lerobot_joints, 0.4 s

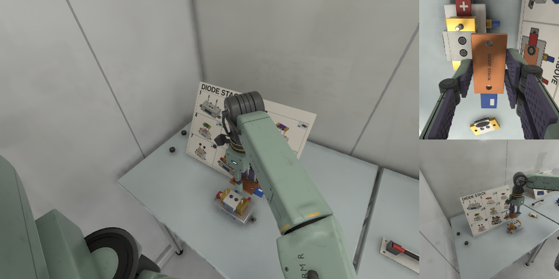R joints 67 113 -68 120 -59 96 -39, 592 2 123, 0 0 -100, 99 13 0, 37. Torso joints 602. Base. Camera 322 -221 612, 45 59 -67, 72 -68 -11
{"j1.pos": 67.1, "j2.pos": 113.0, "j3.pos": -67.9, "j4.pos": 120.1, "j5.pos": -59.3, "j6.pos": 96.1, "j7.pos": -38.5, "grip.pos": 31, "t1.pos": 602.3, "forward.pos": 0.0, "left.pos": 0.0, "turn_left.pos": 0.0}

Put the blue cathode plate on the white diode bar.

{"j1.pos": 70.1, "j2.pos": 112.5, "j3.pos": -65.1, "j4.pos": 126.6, "j5.pos": -57.4, "j6.pos": 95.0, "j7.pos": -34.9, "grip.pos": 25, "t1.pos": 602.3, "forward.pos": -0.1, "left.pos": 0.0, "turn_left.pos": 0.0}
